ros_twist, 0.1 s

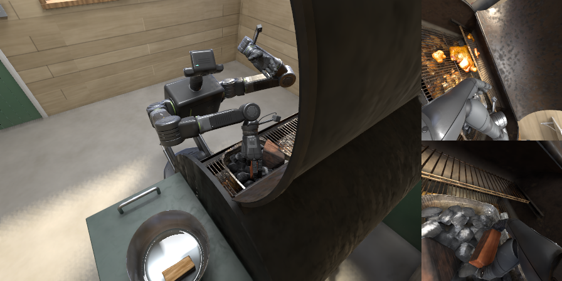R 600 -18 954, 9 11 -99, 82 -58 1, 86, tips 15 -3 124, 24 98 125, 6 97 125, -10 43 56, -22 42 51. L 349 191 1229, 63 -77 12, -75 -57 32, 96, tips 15 12 123, 21 -106 124, 4 -106 125, -13 -107 122, -28 -104 102. Camera 933 -455 1620, -59 39 -71, 55 84 0

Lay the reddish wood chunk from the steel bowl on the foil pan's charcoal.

right_twist: {linear: {x: -0.001, y: 0.000, z: -0.020}, angular: {x: 0.00, y: 0.00, z: 0.00}}
right_gripper: {position: 0.071}
right_thumb: {thumb_x: 0.000, thumb_y: 0.000, thumb_z: 0.000}
right_index: {index_x: 0.000, index_y: 0.000, index_z: 0.000}
right_middle: {middle_x: 0.000, middle_y: 0.000, middle_z: 0.000}
right_ring: {ring_x: 0.000, ring_y: 0.000, ring_z: 0.000}
right_little: {little_x: 0.000, little_y: 0.000, little_z: 0.000}
left_twist: {linear: {x: 0.000, y: 0.000, z: 0.000}, angular: {x: 0.00, y: 0.00, z: 0.00}}
left_gripper: {position: 0.096}
left_thumb: {thumb_x: 0.000, thumb_y: 0.000, thumb_z: 0.000}
left_index: {index_x: 0.000, index_y: 0.000, index_z: 0.000}
left_middle: {middle_x: 0.000, middle_y: 0.000, middle_z: 0.000}
left_ring: {ring_x: 0.000, ring_y: 0.000, ring_z: 0.000}
left_little: {little_x: 0.000, little_y: 0.000, little_z: 0.000}
